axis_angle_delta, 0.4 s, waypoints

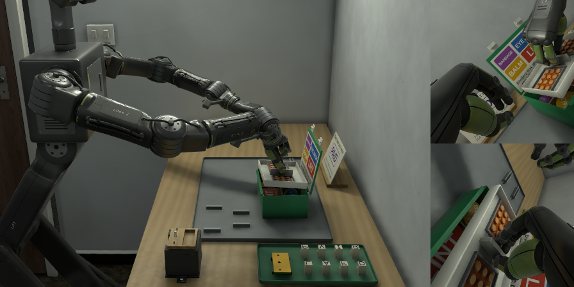R 659 -5 124, 41 -2 -91, -6 100 -5, 4, tips 15 37 124, 23 56 125, 6 56 124, -10 43 56, -22 42 51. L 600 174 176, 42 -26 -87, -73 47 -49, 7, tips 15 -36 124, 24 -57 125, 6 -57 125, -10 -40 66, -21 -39 60. Base. Camera 517 -1499 778, -4 93 -35, 100 3 -2

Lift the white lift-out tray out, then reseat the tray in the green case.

right position: 0.1 0.3 -0.4; gripper: 0.0; thumb: 0.0 1.0 -0.3; index: 0.0 -0.5 -0.2; middle: 0.0 -0.5 -0.3; ring: 0.0 -0.1 0.0; little: 0.1 0.0 0.0
left position: 0.0 0.0 0.0; rotation: 0.70 0.71 -0.03 0.1; gripper: 0.7; thumb: 0.0 -0.1 0.1; index: 0.0 0.0 0.0; middle: 0.0 0.0 0.0; little: 0.0 0.1 -0.1
base: 0.0 0.0 0.0
